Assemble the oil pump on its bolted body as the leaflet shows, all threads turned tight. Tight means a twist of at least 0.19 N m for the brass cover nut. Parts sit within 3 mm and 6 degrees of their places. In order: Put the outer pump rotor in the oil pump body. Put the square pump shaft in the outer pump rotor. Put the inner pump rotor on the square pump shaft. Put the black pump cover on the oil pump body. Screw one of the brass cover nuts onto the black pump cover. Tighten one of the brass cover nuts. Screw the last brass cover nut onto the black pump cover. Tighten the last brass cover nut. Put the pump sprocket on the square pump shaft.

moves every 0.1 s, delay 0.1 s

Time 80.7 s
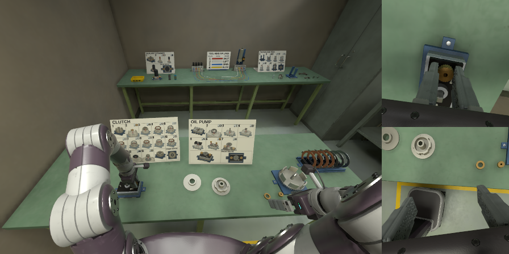C542 R581636305483590540596506528094e547535259 L421687346500600500496500400024e433569315

L500500499501556500500
L500499499500556500500
L500499499500556500500
L500499499500556499500
L500499499500556499500
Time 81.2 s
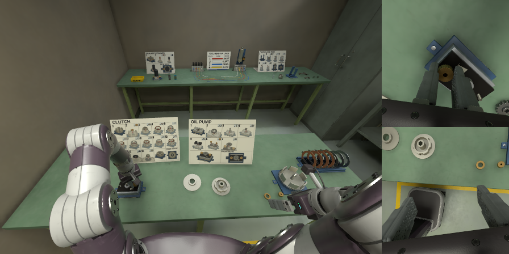C542 R581636305483590540596506528094e548535259 L422687346500600500413500452024e434569315

L500499499501556499500
L500499499501556500500
L500499499501556500500
L500499499500556500500
L500500499500556500500
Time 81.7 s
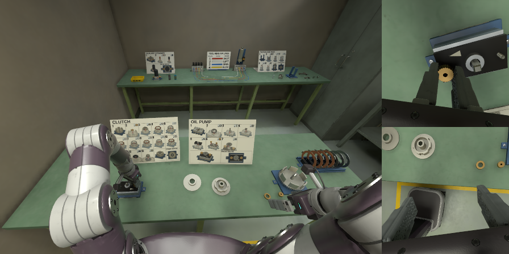C542 R581636305483590540596506528094e548535259 L422687346500600500413500550024e434569314

L500499499500556500500
L500499499501556500500
L500499499501556499500
L500499499500556499500
L500500499501556500500
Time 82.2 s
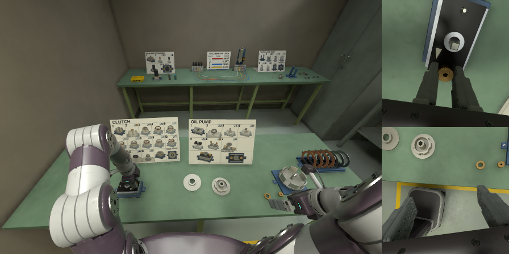C542 R581636305483590540596506528094e548535259 L422687346501600500498500600024e434569314

L500500499501556500500
L500499499501556500500
L500499499501552500500
L500499499500533500500
L500499499500513500500
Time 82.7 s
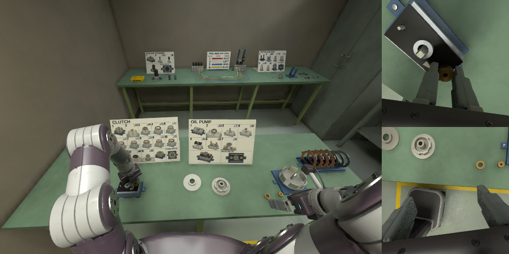C542 R581636305483590540596506528094e547535259 L421687346500600500581500558024e434569314

hold
hold
L500499499500477500510
L500499499500454500508
L500499499500444500500
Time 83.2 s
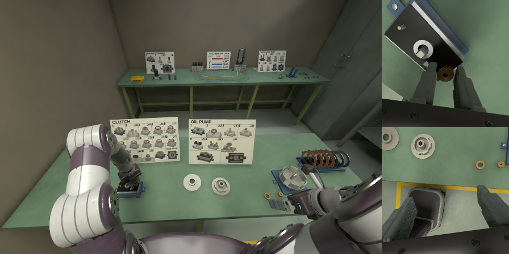C542 R581636305483590540596506528094e547535259 L421687346500600500570500571034e434569315

L500499500500444500500
L500500500500444500500
L500500499499444500500
L500499499499444500500
L500499499500444501500
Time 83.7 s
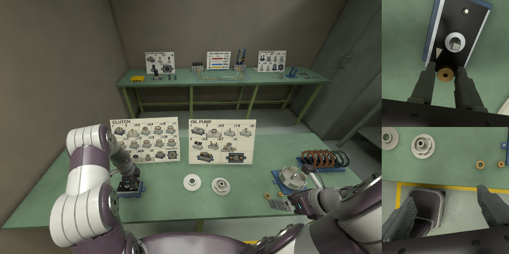C542 R581636305483590540596506528094e547535259 L421687346501600500475500597032e433569315

L500499499500445501500
L500499499499444500500
L500499499499444500500
L500500499500444500500
L501500499500444500500
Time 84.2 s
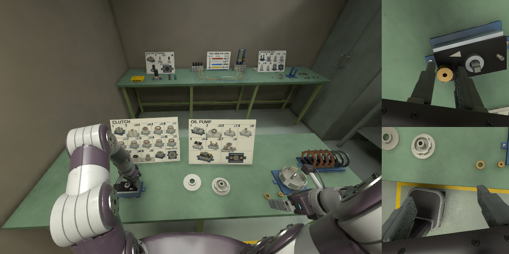C542 R581636305483590540596506528094e547535259 L421687346500600500404500529032e433569315

L500499499500444500500
L500499500499444500500
L500499500500444500500
Re500500501 L500500499500444500500e501502497
L500499499500444500500
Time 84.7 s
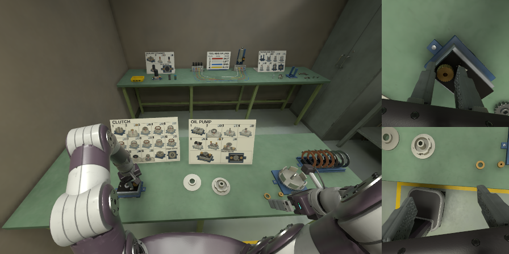C542 R581636305483590540596506528094e547535259 L421687346500600500426500433032e433569315

L500499499499444500500
L500499499499444500500
L500499500500444501500
L500499500500444501500
L501499499500444500500
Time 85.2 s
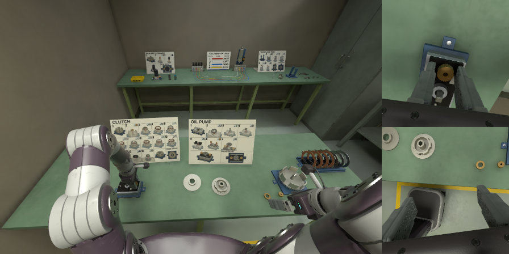C542 R581636305483590540596506528094e548535259 L421687346500600500519500402032e434570314

L500499499500444500500
L500499499500444500500
L500500499500444500500
L500500499499445501500
L500499499499452501483
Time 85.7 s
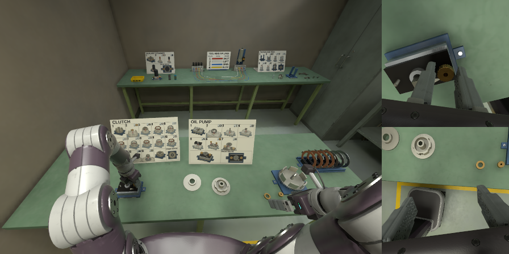C542 R581636305483590540596506528094e548535259 L421687346500600500594500466032e433569314

L500499500500490500500
L500499500501531500500
L500499500501552500500
L500499500501556499500
L500499499500556499500
